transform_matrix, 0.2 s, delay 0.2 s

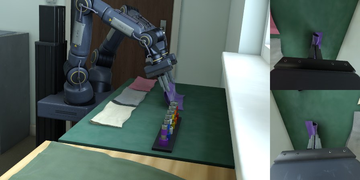R 513 -308 852, 43 0 -90, -90 0 -43, 2. L 513 -149 852, 42 0 -91, 91 0 42, 2. Base. Camera 677 -1730 1206, -20 95 -25, 97 22 6
right matrix: 0.001 -0.905 0.426 0.513 -1.000 0.001 0.005 -0.308 -0.005 -0.426 -0.905 0.852; gripper: 0.002
left matrix: 0.002 0.908 0.420 0.513 1.000 -0.001 -0.002 -0.149 -0.002 0.420 -0.908 0.852; gripper: 0.002
base: 0.000 0.000 0.000

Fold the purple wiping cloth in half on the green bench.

right matrix: 0.002 -0.880 0.474 0.473 -1.000 -0.003 -0.002 -0.308 0.003 -0.474 -0.880 0.827; gripper: 0.000
left matrix: 0.003 0.883 0.469 0.474 1.000 -0.002 -0.001 -0.149 0.000 0.469 -0.883 0.828; gripper: 0.000
